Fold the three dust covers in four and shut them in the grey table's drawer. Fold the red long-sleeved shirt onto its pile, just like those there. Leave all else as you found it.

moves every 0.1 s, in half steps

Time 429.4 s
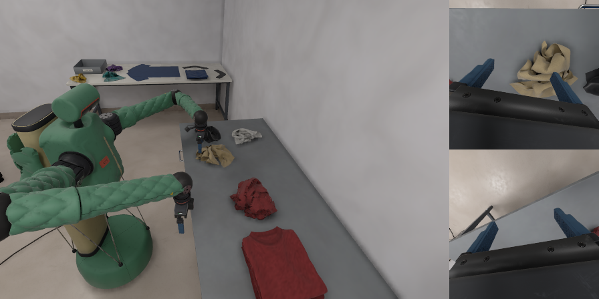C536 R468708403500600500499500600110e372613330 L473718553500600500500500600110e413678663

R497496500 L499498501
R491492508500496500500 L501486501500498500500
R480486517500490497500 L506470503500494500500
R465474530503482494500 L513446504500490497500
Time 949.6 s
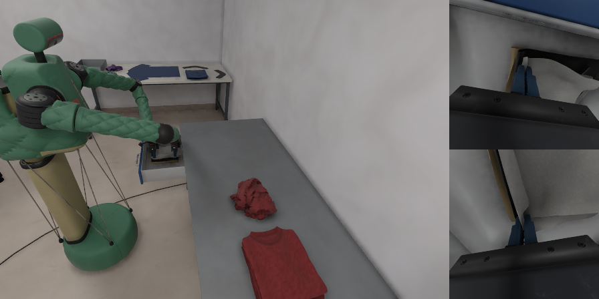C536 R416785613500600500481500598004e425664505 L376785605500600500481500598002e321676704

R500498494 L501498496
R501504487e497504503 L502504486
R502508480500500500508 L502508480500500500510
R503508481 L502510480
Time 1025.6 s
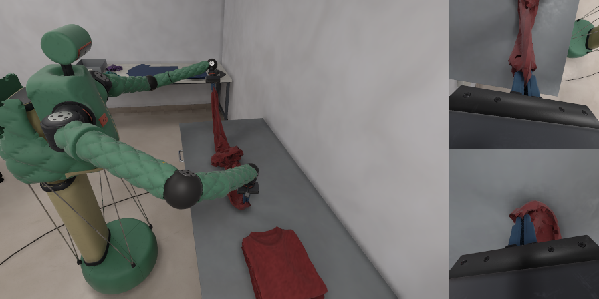C536 R543738459500600500400500495003e473625369 L487675680510588454402500478003e362659676

R500474497
R497490497501504501500
R497496497
R499498499500500500500
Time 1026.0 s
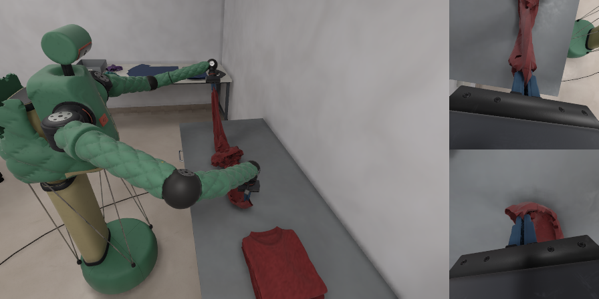C536 R543735459500600500400500500003e473624368 L488675680510588454402500478003e362659676

R499496499
R497492497500502500500 L497494497
R498478493501508501500 L496484499499500499500
R498460487503516503500e500488500 L494472500e522504493
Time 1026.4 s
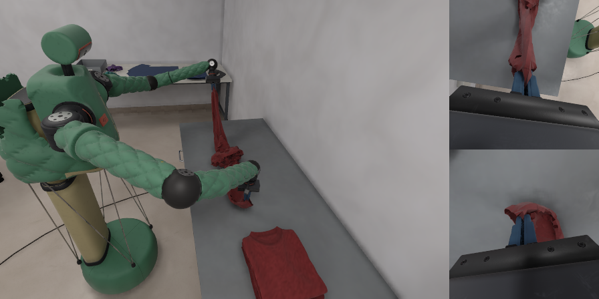C536 R543734459500600500400500502003e472624367 L487674680511588453402500478003e362659676

R498434482506524503500e494478489 L492456500497500500500e524490497
R497416479507530504500e489474479 L492446500497500500500e523474502
R499408475509534505500e486474477 L490440502496500499500e517462505
R497408476509536508500e485476478 L489440503e519466503
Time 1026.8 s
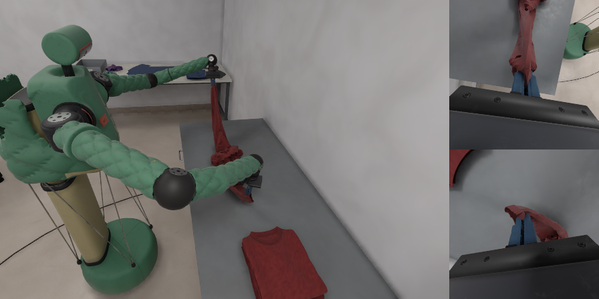C536 R543719455498600505402497522003e468617360 L486665681511587452402500478003e362654678

R499408475507536507500e486478480 L490442502496500499500e523478499
R499408477507534507500e485478481 L490442502e523476499
R499408477509534505500e485476481 L492442503496500499500e520466502
R499410477509534505500e485478481 L490442502
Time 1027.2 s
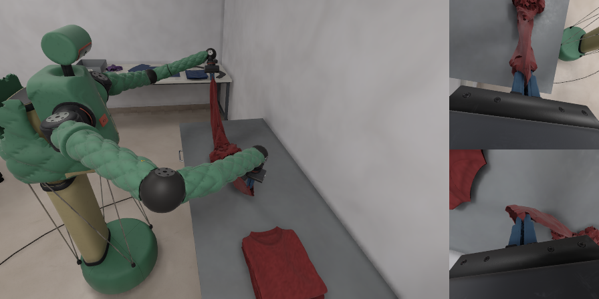C536 R543700451496599512411491545003e463611353 L485654682511585449402500478003e361647679

R497410476507534507500e485476484 L490442502496500499500
R499410475507534507500 L490442502e524478497
R500410470507532507500 L490442502496500499500e524470500
R499410465509528508500 L490438502e523468499
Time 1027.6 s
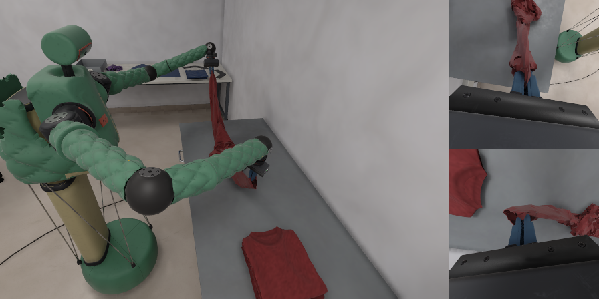C536 R543682446495598518425484564003e457605346 L483643683512584447402500478003e361641680

R495414458509522508500 L490440502496500499500e525476496
R493416454509520508500 L490442499e525476496
R496418451509518508500 L490442499497500500500e520472496
R496418451510516509500 L490440499496500499500e520472496
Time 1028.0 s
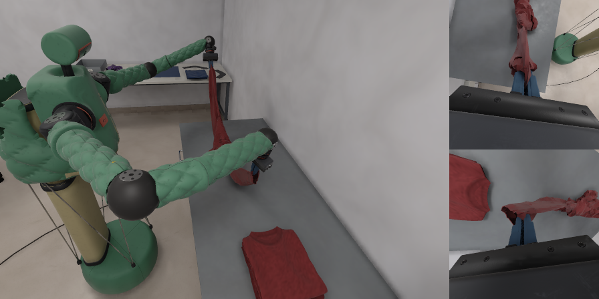C536 R542666438493596526436476573003e450602339 L482632683512583445402500478003e362635681

R496418451510516509500 L489442501e528476496
R496420451509518508500 L490444499e521474495
R496418451508518509500 L489442498499500499500e520470496
R496418451508516509500 L489440498e522468496
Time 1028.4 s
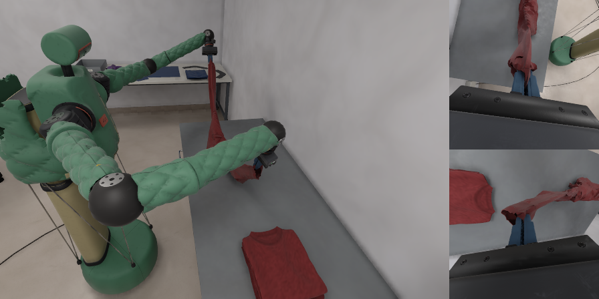C536 R542651430492594532446469578003e444599334 L480622684512582444402500478003e362629682

R496418451509516508500 L489442498496500499500e520466496
R496416451510518509500 L489442498e520464496
R494418449510518509500 L486440498
R496418451509516508500 L487440496497500500500
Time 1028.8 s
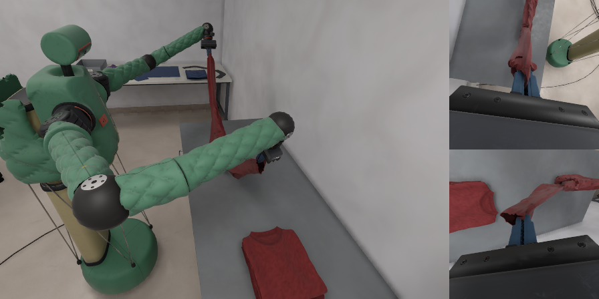C536 R541633419490591541459459582003e438597330 L478610684513581443402500478003e362622682

R496418453509516508500e504496504 L489442498e526474491
R496416453509516508500e497484503 L490444499496500499500e521464497
R493416456507512507500e499478504 L489442498e519466493
R492412458506508505500e503476508 L486440498e521466492
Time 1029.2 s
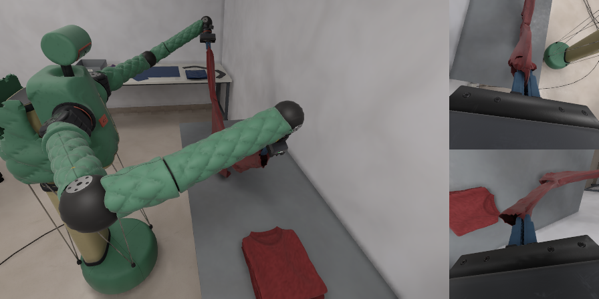C536 R541616410490588547470452583003e435595327 L476599684513579441402500478003e363616681

R492412461503506505500e509478514 L487442499499500499500e518460492
R492412464503506505500e511476515 L487444499e516452491
R491410465504504504500e512474516 L489442498496500499500e514450491
R491410465504504504500e512474519 L489442498e514450491
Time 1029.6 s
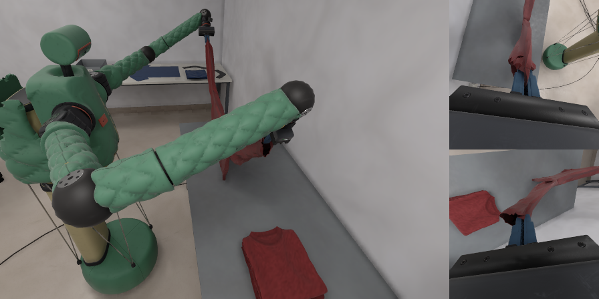C536 R539599402489586550476449582003e433591327 L474588684513578440402500478003e362607681

R489410464504504504500e514472520 L487440499e512446489
R491410462504504504500e515470522 L487440499499500499500e513446488
R491412462504504504500e517470523 L487442499e512446487
R491412465504504504500e517468526 L489444498496500499500e513446485
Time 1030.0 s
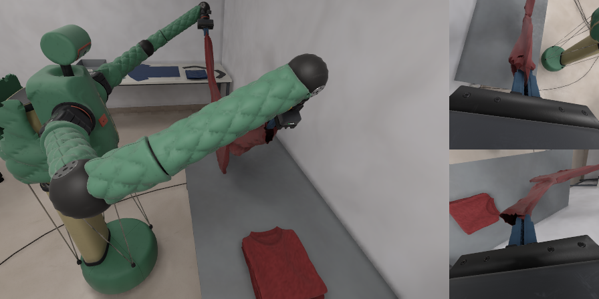C536 R538581395488584553479445581003e433585329 L472577684514577438402500478003e361597680

R493430472503504503500 L490454496e515454486
R495448479 L493466499e515466486
R497474489 L494480500
hold
